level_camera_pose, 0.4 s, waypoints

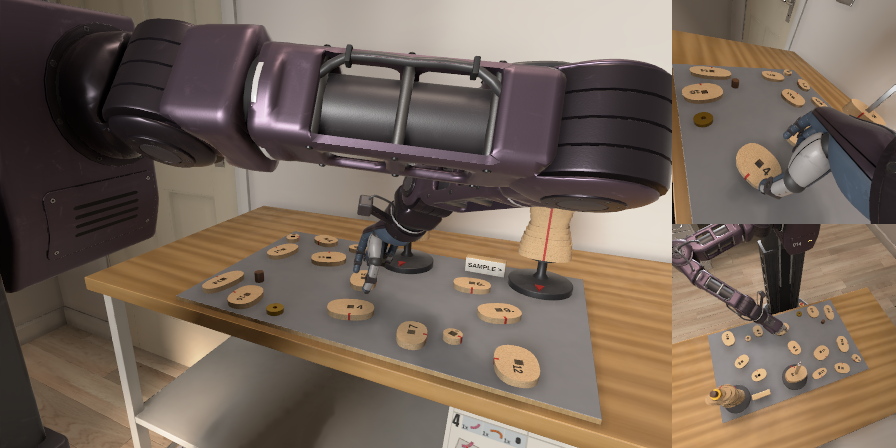R 41 287 609, -32 95 -5, -16 0 99, 40, tips 13 4 105, 13 76 106, 5 37 62, -8 34 55, -17 33 50. Base. Camera 360, 0 31 95, 100 1 0
R510572402468595495484500599040t500500500i500500500m500500500r500500500l500500500 B500500500

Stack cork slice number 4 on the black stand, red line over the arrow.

R511574402463593504511500599042t500498500i500501500r500500501l500500501
